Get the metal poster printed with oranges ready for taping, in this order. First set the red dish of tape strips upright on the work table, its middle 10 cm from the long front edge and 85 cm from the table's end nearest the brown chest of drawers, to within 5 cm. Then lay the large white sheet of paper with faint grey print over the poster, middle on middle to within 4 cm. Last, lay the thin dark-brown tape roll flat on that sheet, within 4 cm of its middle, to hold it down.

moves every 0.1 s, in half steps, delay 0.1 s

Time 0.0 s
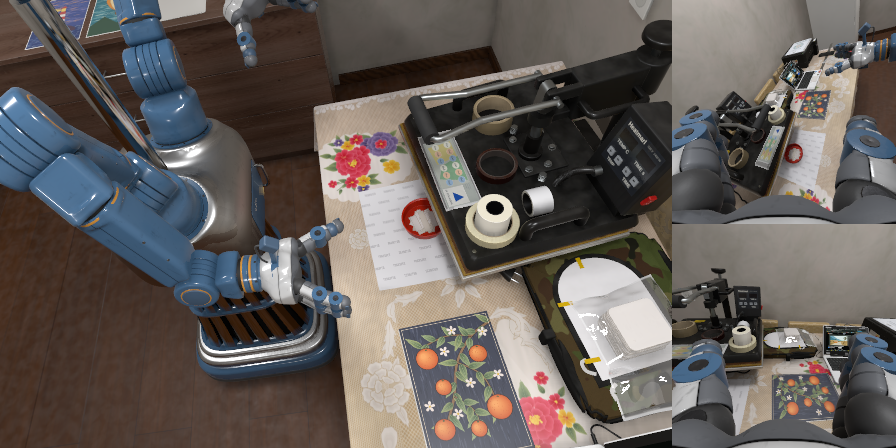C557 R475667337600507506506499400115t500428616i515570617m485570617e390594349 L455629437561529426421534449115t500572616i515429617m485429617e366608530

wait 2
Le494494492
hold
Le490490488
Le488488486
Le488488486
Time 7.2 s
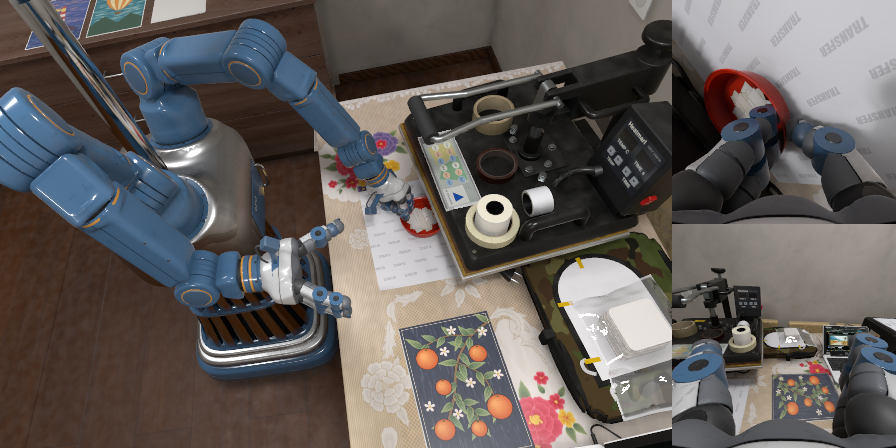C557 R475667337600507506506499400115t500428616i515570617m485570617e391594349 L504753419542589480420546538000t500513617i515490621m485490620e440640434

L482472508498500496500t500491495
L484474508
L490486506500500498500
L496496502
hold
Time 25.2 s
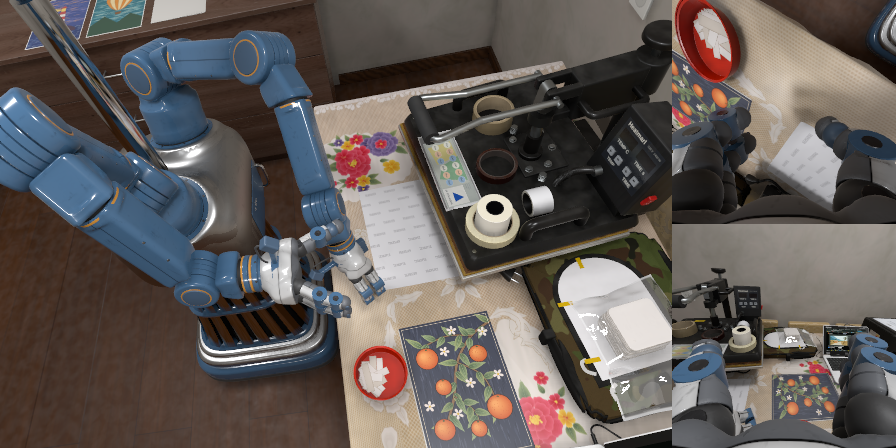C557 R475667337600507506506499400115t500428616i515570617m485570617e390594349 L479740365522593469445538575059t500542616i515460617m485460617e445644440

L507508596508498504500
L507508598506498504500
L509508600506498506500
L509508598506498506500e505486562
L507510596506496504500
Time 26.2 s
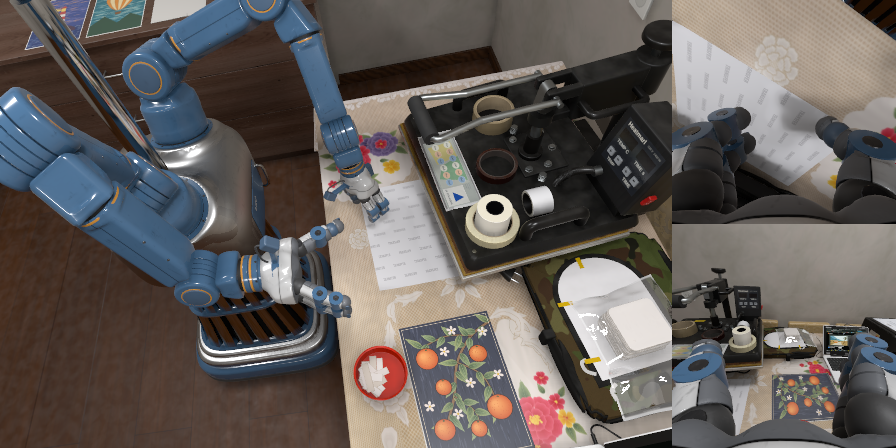C557 R475667337600507506506499400115t500428616i515570617m485570617e390594349 L484745422515597481438524575060t500542616i515460617m485459617e448636479

L505520580504498502500
L505518574504498502500
L503510544
hold
hold
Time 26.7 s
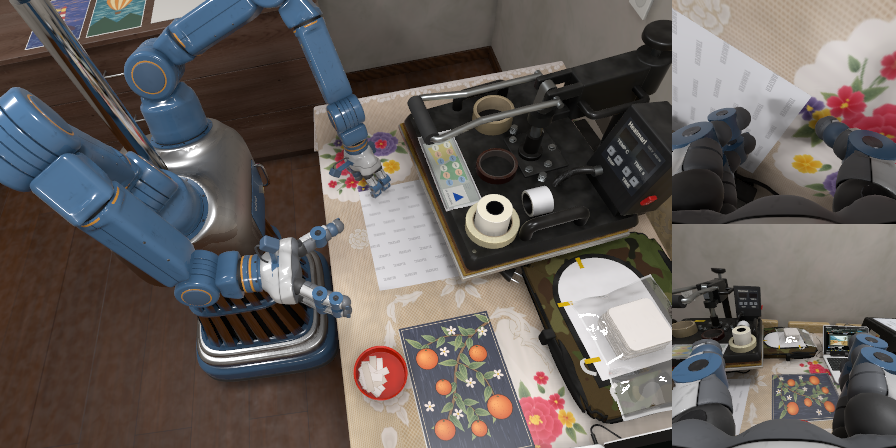C557 R475667337600507506506499400115t500428616i515570617m485570617e391594349 L485749439513598484437521575060t500542616i515460617m485459617e448637488

hold
L504510500510500508500
L506520502520502516500
L504522498522502518500
L504522498522502516500
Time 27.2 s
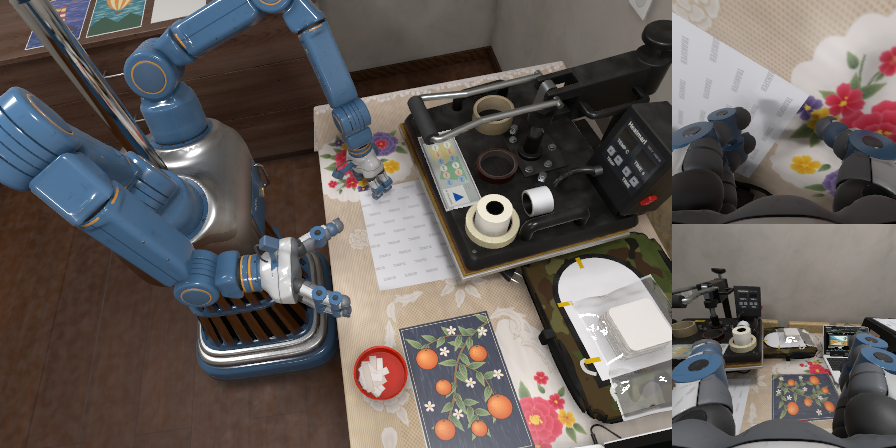C557 R475667337600507506506499400115t500428616i515570617m485570617e391594349 L486752439505600493436509576060t500542616i515460617m485459617e450643484

L502522498516500512500
L498522498510500508500
L480514498
L456504497502500502500
L430504495
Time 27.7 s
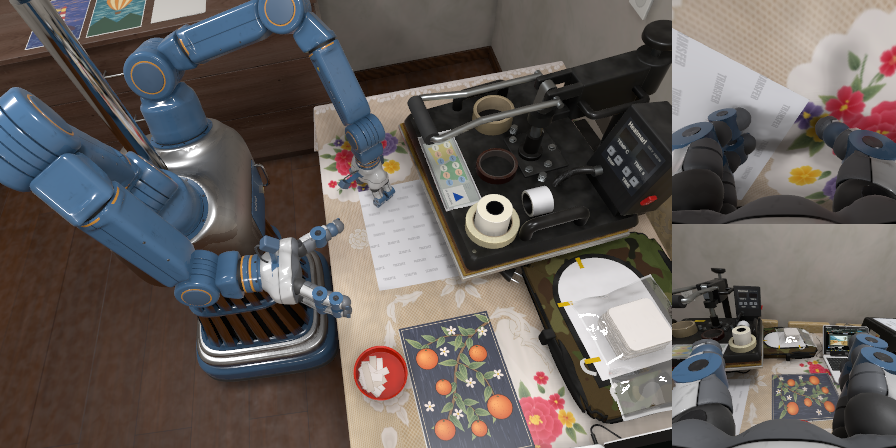C557 R475667337600507506506499400115t500428616i515570617m485570617e391594349 L484757438497600503436496577060t500542616i514460617m484459617e452647480

L416506493m501500501
L412506493
L410506493i502500501m502500501e490468468
L416506495498500500500
L428510497494500496500m503501501
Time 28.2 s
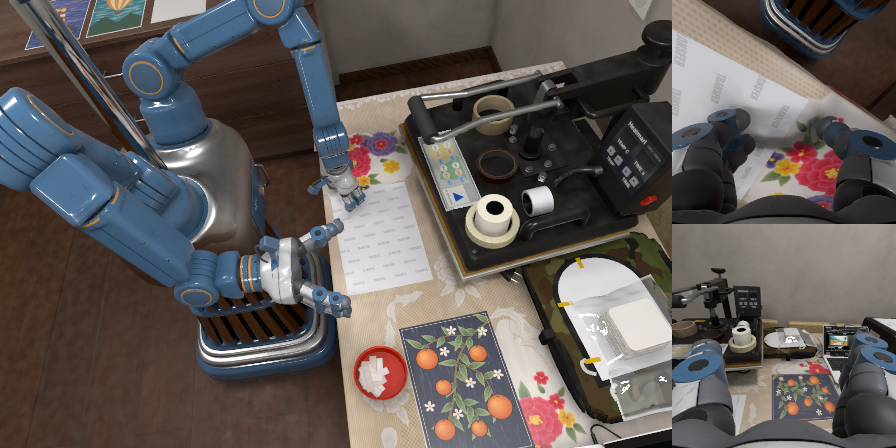C557 R475667337600507506506499400115t500428616i515570617m485570617e391594349 L463757436498600503436496577060t500542616i514459617m483459617e449636473

L454512499490500492500
L472514502486502490500i503501500e494490484
L478516504482502488500m503502500e506514524
L476520504480502488500e517544580
L476522500476500484500e518572616
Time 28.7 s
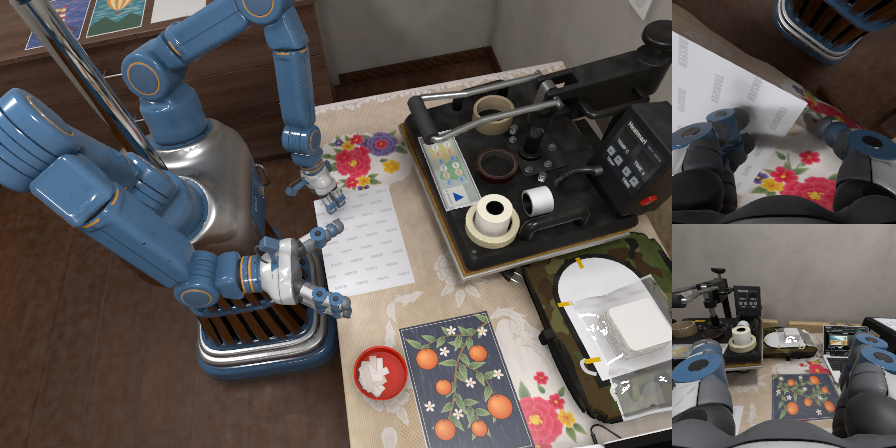C557 R475668336600507506506499400115t500428616i515570617m485570617e391594349 L454758436509599491437512577061t500542616i515458617m484458618e448634473

L476522498472500482500i503503501m503503500
L480520496472502480500
L480520494472502480500
L482518494472502480500i502505500m503504499
L482514494472502480500
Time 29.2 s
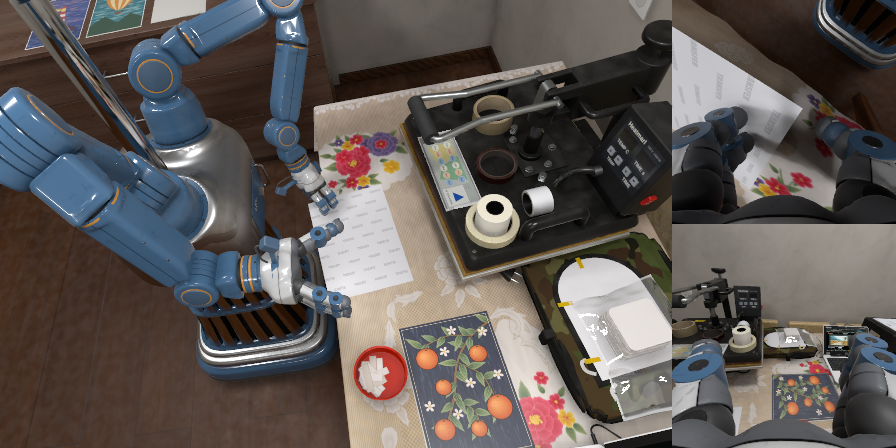C557 R475667337600507506506499400115t500428616i515570617m485570617e391594349 L450762436531588464444547568062t500542616i516457618m485458618e446662510

L482510492472500480500i501506499m502505499
L482506492472500480500i500503499
L484502492474500480500i499500499
L490500496484500486500i498498500m498500500
Lm498498500
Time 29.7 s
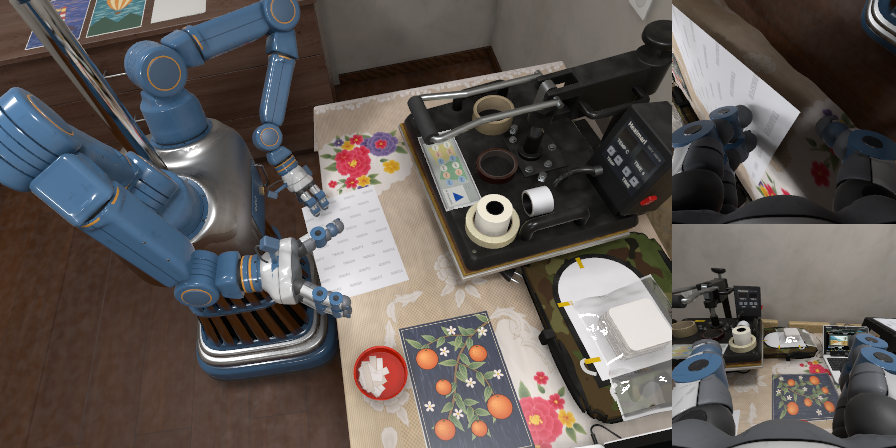C557 R475667337600507506506499400115t500428616i515570617m485570617e391594349 L446765434546569445456572553058t500542616i516461617m487462617e434683526

hold
hold
L500498498496500498500t500497500i500503500m499503500e490510510
L502498496492500496500t500495500i500505500m499504500e482518518
L504498496492500494500i500505500
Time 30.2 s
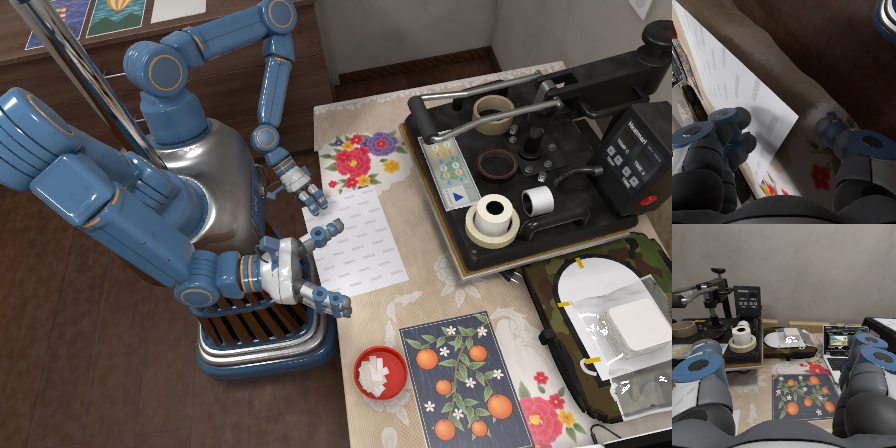C557 R475667337600507506506499400115t500428616i515570617m485570617e391594349 L446764434548567443457574552059t500542616i515460617m485460617e433684527

L504496496494500494500t500495500i500505500m500504500
L502496494494500494500t500495500i500505500m500504500
L502496494492500494500t500495500i500505500m500504500
L504496496492500494500t500495500i500505500m500504500
L504496496494500494500t500495500i500505500m500504500
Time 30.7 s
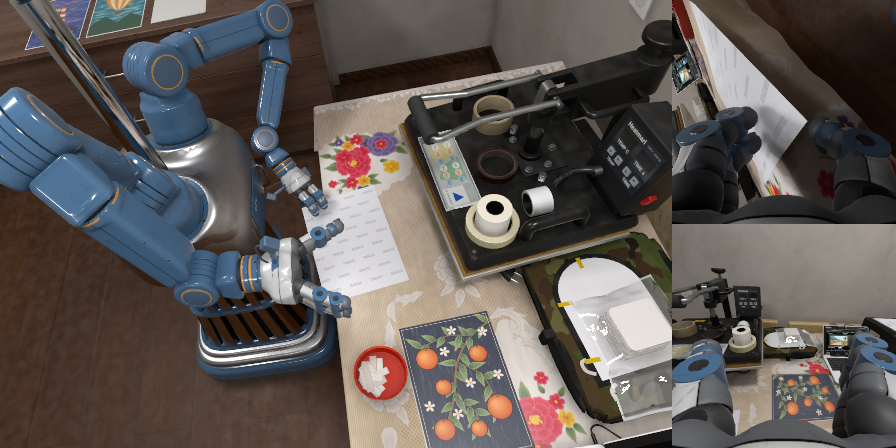C557 R475667337600507506506499400115t500428616i515570617m485570617e390594349 L447764432551560439462580546044t500534616i515468618m485466617e428690530

L502498496494500496500t500495500i500505500m500504500
L502498496492500496500t500495500i500505500m500504500
L502496498492500494500t500495500i500505500m500504500
L502496498494500494500t500495500i500505500m500504500
L502496496t500495500i500506500m500504500
